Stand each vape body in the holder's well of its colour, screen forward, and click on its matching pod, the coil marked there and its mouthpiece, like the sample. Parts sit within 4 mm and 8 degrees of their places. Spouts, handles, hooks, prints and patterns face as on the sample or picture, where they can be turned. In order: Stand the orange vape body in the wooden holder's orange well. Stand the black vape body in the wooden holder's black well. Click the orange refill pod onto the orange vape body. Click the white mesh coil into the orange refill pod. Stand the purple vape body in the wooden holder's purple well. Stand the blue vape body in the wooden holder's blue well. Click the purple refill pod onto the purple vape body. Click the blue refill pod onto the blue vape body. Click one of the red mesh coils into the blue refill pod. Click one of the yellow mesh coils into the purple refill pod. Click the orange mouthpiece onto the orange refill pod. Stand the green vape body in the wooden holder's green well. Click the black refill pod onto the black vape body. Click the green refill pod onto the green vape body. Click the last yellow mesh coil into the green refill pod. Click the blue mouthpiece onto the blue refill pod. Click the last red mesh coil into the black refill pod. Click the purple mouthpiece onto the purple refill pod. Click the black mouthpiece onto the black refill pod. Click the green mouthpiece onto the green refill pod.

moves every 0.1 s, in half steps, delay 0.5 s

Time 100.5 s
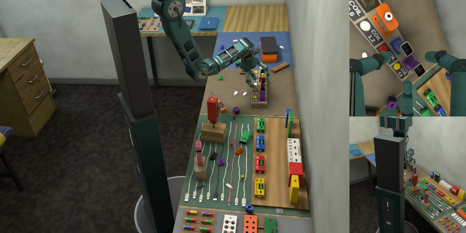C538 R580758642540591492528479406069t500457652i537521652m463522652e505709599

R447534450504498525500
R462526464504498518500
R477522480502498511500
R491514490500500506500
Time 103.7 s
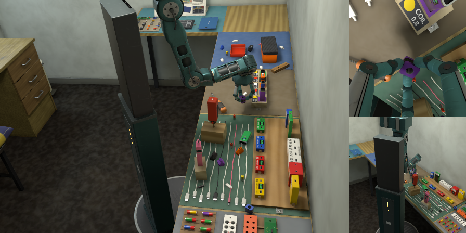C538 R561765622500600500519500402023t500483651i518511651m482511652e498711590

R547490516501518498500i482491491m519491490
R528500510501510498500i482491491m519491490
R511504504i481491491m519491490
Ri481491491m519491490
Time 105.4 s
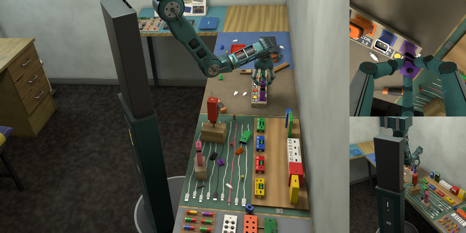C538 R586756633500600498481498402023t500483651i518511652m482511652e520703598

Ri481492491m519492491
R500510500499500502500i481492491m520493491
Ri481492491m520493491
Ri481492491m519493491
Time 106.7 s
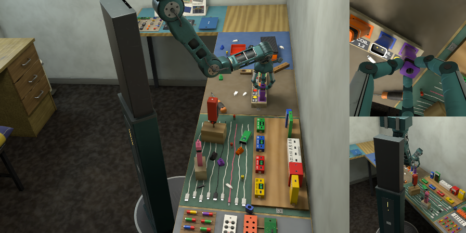C538 R586760633501600498480498402026t500482651i520511652m480511652e519703598

R500496500i501501501
R500488500
R501478498t500499500
R501464492500504500500
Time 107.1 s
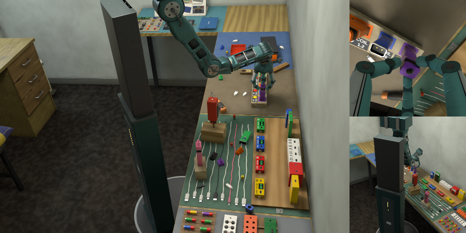C538 R586760633501600498480498402035t500476651i523513652m477513652e519703598

R503456480501512498500
R502462458503522499500
R501474441502532501500
R499492428502538501500
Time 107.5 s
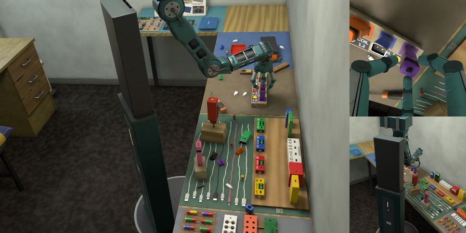C538 R586759633501600498480498402042t500472652i526515653m474515653e519703597

R501508424500540500500
R497524423500538500500
R496532425500538500500
R495534433498534499500
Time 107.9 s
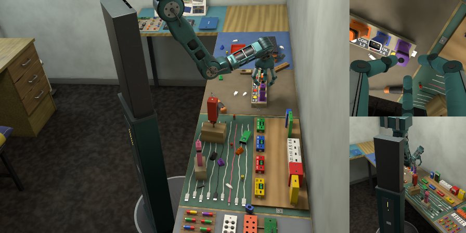C538 R587751627501600499469500405042t500471652i525515653m474515653e518704596

R496530444498530499500
R497520461498520499500
R498512474499512502500
R499506489500506500500
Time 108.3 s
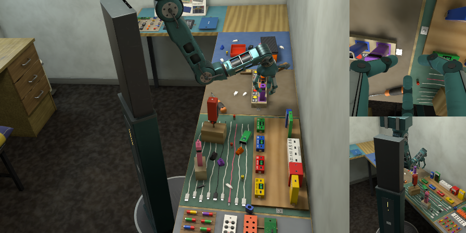C538 R586753611501600500444500417042t500471652i525515653m474515653e512707590

hold
hold
hold
B499500496
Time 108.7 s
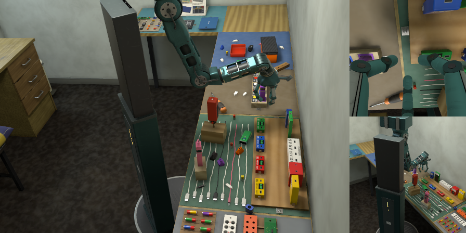C538 R586758600501600499429500429042t500471652i525515653m474515653e507709587

B495500485
B490500469
R497498495 B486501453
R495498494500500500500 B482501440
R497498495 B479501432
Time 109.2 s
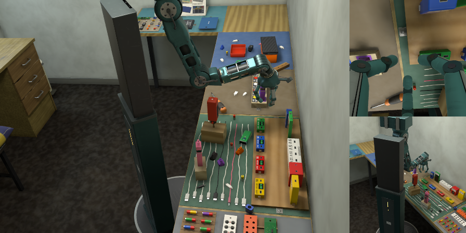C538 R586759599501600499428500431042t500471652i525515653m474515653e507709587

B478501428
B478502427
B479501431
B482501441
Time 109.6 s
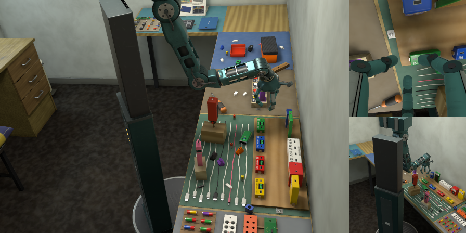C538 R583759586501600499422500438042t500471652i525515653m474515653e502709579

B486501453
B490501466
B494500483
R502502504 B500500491
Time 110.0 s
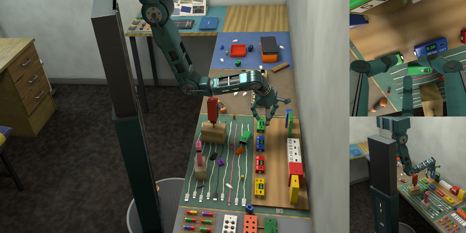C538 R574759561500600499412500453042t500471652i525515653m474515653e495709571

B506500483
B511500465
R504502498 B515500449
B518499437
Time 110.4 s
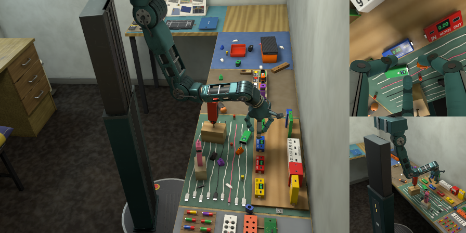C538 R564759542500600499406500467042t500471652i525515653m474515653e487709564

R501500496 B520499429
B520499427
B520499430
B518499436
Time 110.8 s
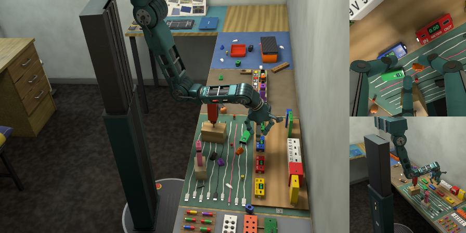C538 R564759535500600498404500474042t500471652i525515653m474515653e490709560

B515499447
B511500462
B507500479
R499498503
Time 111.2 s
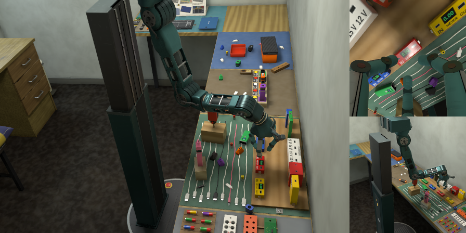C538 R563759513500600499400500491042t500471652i525515653m474515653e493709553

R500498504
hold
hold
hold
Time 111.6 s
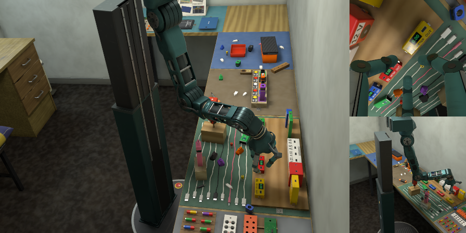C538 R558759494499600499400499507042t500471652i525515653m474515653e496709544

hold
R499502494500504500500
R493504488500508500500
R488506475500514500500
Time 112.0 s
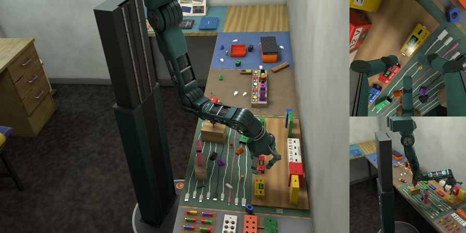C538 R557759494499600499400500508042t500471652i525515653m474515653e496709544

R484510463500518500500
R480516449500526500500
R475518440500532500500
R472520435500534500500
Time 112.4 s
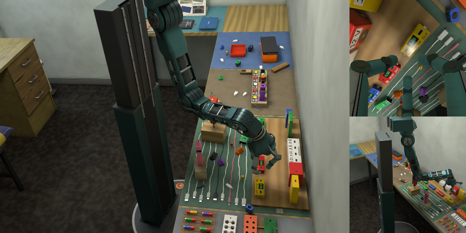C538 R557759493499600499400500510042t500471652i525515653m474515653e496709544

R472520435499536498500
R472518435499536498500
R472520438500534500500
R476518445500528500500
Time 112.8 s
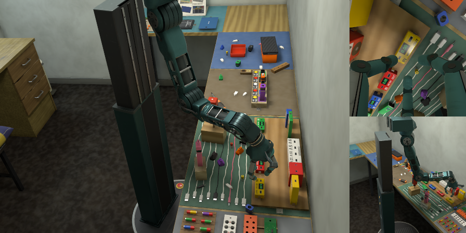C538 R554761486499600499402499522042t500471652i525515653m474515653e496708541

R482516455500524500500
R488514470498516501500
R493512483498510501500
hold
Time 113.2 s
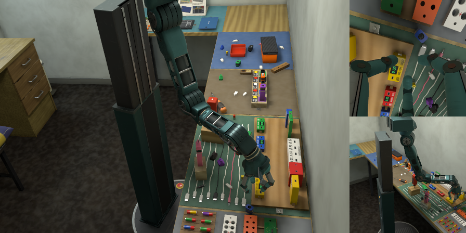C538 R548765473500600500411500546042t500471652i525515653m474515653e497707536

R499502498
hold
hold
R500514500t500502500i497498500m503498500
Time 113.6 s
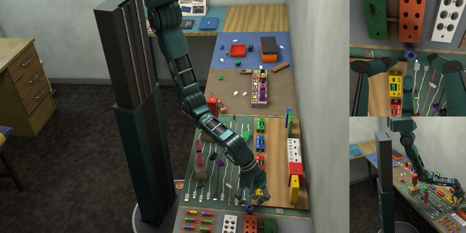C538 R544769463500600500421500561042t500471652i525515653m474515653e498704530

R500530500t500504500i495497500m505497500
R500538500
R499536498499502498500t500501500i498499499m502499499
R500532500t500505498i494496497m507496497
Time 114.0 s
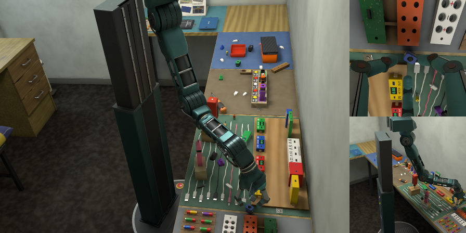C538 R544770462500600500422500562042t500471652i525515653m474515653e498704530

R498526501t500502500i499500500m501499500
R500518500t500502499i497498499m503498499
R500510500t500505498i493496497m507496497
Rt500500501i502501501m498501501
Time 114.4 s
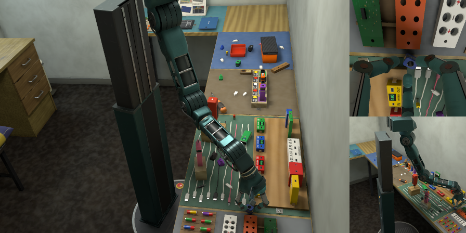C538 R544776462500600500422500562033t500475652i521512653m479512653e498704529

Rt500498502
Rm495503502
Rm498501501
Rt500503500i498499500m502499500
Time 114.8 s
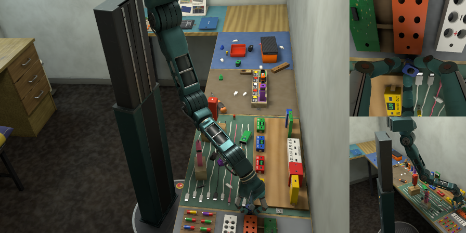C538 R544781462500600500422500563026t500478651i518510651m482510651e499703528

Rt500505500i496498500m505497500
Rt500505500
Rt500505500i496498500m505497500
Rt500505500i498499500m503499500
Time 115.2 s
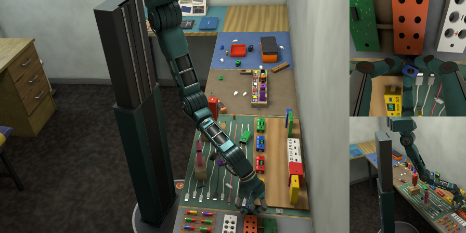C538 R544781462500600500422500563030t500477653i520512652m480512653e499703528

Rt500503498i495497497m505497497
Rt500507496i488493494m512493493
Rt500512493i482489489m519489488
hold
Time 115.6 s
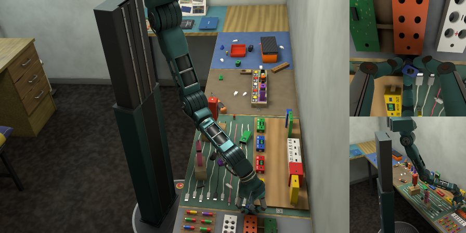C538 R544781462500600500422500563022t500482653i517510653m483510653e499703528

hold
R500488500
R501474502500498500500i482490490
R501456518500492500500
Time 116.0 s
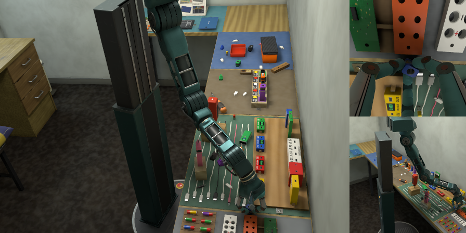C538 R544781462500600500422500563017t500485651i516509652m485509652e499703528

R501442538500486500500
R505436566501476502500
R508438587501470502500
R514446602501466502500
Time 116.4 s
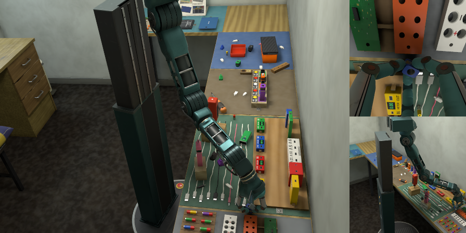C538 R544779462500600499422501563016t500486651i516509652m485508652e499703528

R518458605501464502500
R522468607501464502500
R526472610503464501500
R527476611503464501500
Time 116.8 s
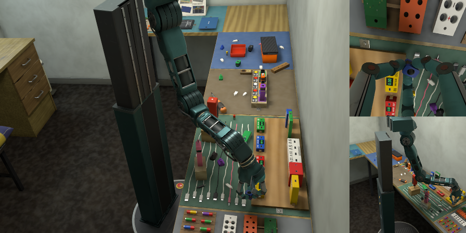C538 R545767472500600499415500552016t500486651i515509652m485508652e495707536

R527480613503464501500
R529484612502466499500
R530484609502466499500
R530484609503466501500
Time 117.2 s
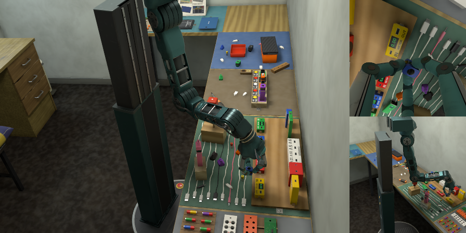C538 R548759493499600499404500530016t500486651i515509652m485508652e491711548

R529484612503466501500
R529486612502466499500
R528486610502466499500
R528486610503466501500
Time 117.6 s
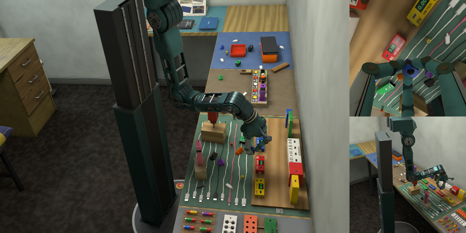C538 R554755517499600499400500505016t500486651i515509652m485508652e486712557

R531486611503466501500
R533488610502466499500
R533488610502466499500
R530488609503466501500
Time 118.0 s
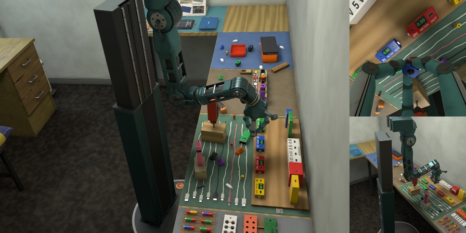C538 R560751540499600499402499480016t500486651i515509652m485508652e484712560

R531488611503466501500
R531488611502466499500
R531488611502468499500i481491489m518491489
R531488611502466499500i481491489m518491489
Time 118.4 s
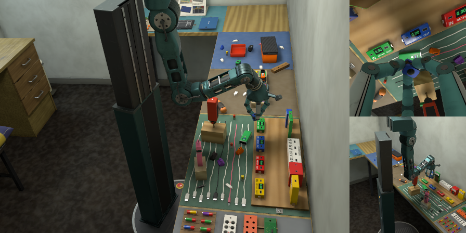C538 R567748566499600499412499453016t500486651i515509652m485508652e490712562

R530488609502466499500t500510495i481491489m518491489
R528490610503466501500i481491489m518491490
R529492612503466501500i481491489m518491490
R531494611502466499500i481491489m518491490
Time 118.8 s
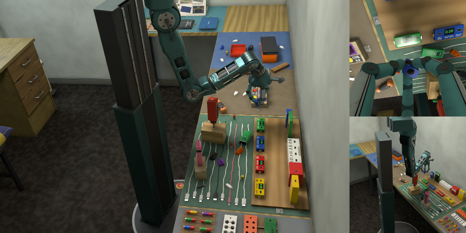C538 R573746589499600499426499433016t500486651i515509652m485508652e500710566

R530498609502466499500i481491489m518491490
R530504609502466499500i481491489m518491490
R529512608502466499500i481491489m518491490
R527518595503468498500i481491489m518491490
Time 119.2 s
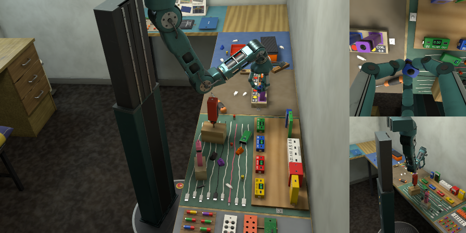C538 R579744610499600499442499419016t500486651i515509652m485508652e508707573

R522522579503474498500i481491489m518491490
R516522553502482499500i481491489m518491490
R510518529502490499500i481491489m518491490
R503510510i481491489m518491490
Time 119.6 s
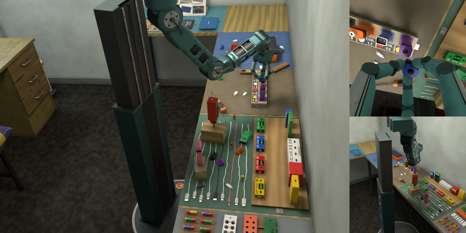C538 R585744633499600499464499407016t500486651i515509651m485508652e521699584

Ri481491489m518491490
R499500498i481491489m518491490
Ri481491489m518491490
R500502500i481491489m518491490
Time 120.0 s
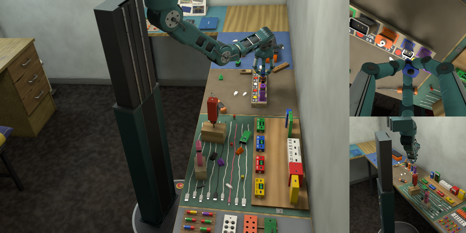C538 R589749648500600499480499402016t500486651i515509651m485508652e530688595

R500510500498498501500i481491489m519491490
R499520498496498500500i481491489m519491490
R499528498496498500500i481491489m519491489
R500532500i481491489m519491489
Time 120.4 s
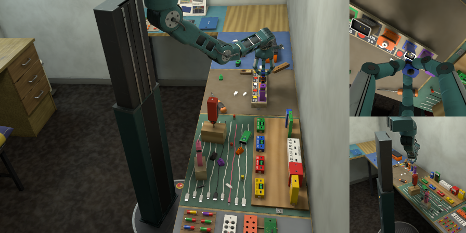C538 R589750649500600500481500402016t500486651i515509651m485508652e531687596

R500528500i481491489m519491489
R500524500i481491489m519491489
R500524500i481491489m519491489
R500524500i481491489m519491489
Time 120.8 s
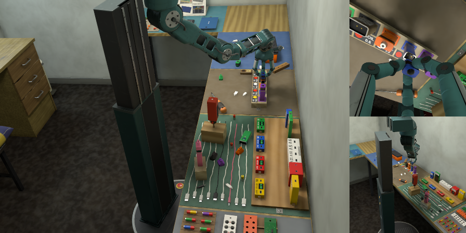C538 R589753648500600498482498402016t500486651i515509651m485508652e531686596

R500516500i481491489m519491489
Ri481491489m518492490
Ri481491489m518492490
Ri481492490m518492490
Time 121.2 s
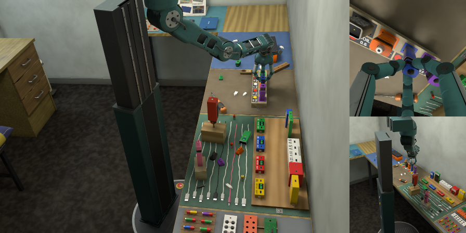C538 R589759649500600498482498402016t500486651i515509651m485508652e533684598

Rt500507497i485494493m514494493
R498506497t500502499i495498498m505498498
R496502498500500500500t500499500i501500500m500500501
R499502498t500499500m499500500
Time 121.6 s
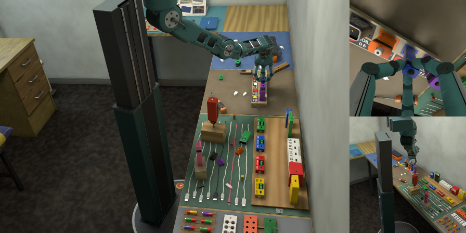C538 R589760649500600498482498402016t500486651i515509651m485508651e534682598

R500502500t500498500i501501500m499501500
Rt500498500i501501500m498501500
Rt500494500i504502500m496503500
Rt500493501i505503500m495503500
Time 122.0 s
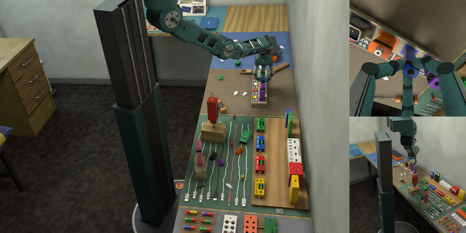C538 R589759649500600498482498402017t500486651i516509651m485509652e534683598

Rt500494501i504502501
R500498500t500496501i501501501
R498490501
R499478498
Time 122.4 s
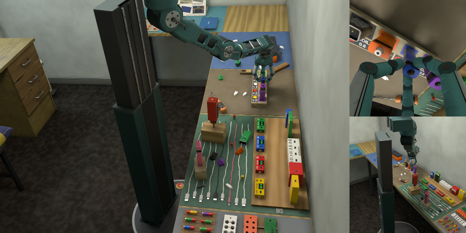C538 R589760649500600498482498402022t500483651i518510652m483510652e533684598

R496462493
R491452480
R475456457502502499500
R463466431503504501500
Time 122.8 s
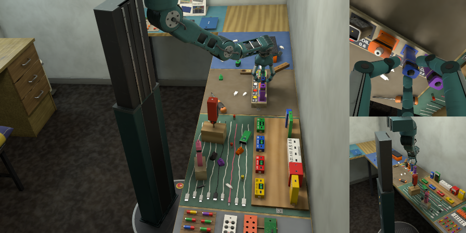C538 R589759649500600498482498402033t500476652i522513652m478513652e533684598

R454484411501506502500
R452496403
R451510401498504501500
R454516402498504501500
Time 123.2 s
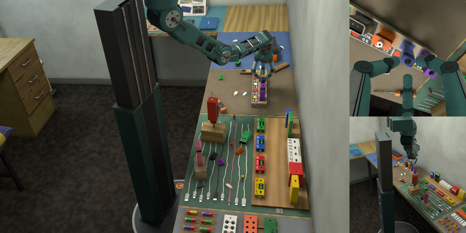C538 R588751646501600499482499402033t500475652i521512652m478513652e530688595

R452518403498506501500
R452518403
R452518403500504500500
R452518403501506502500
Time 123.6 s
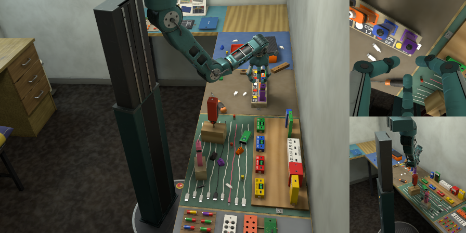C538 R577748626501600500478500402033t500475652i521512652m478513652e515703580

R452520403499506503500
R453520405498504501500
R453522405498504501500
R453522405498504501500
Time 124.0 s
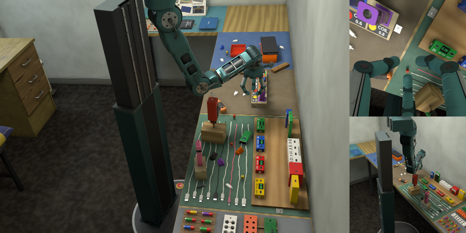C538 R569752608501600500475500403033t500475652i521512652m478513652e505708572

R453522405498504501500
R453522405498504501500
R450526409498506501500
R446530413498506501500
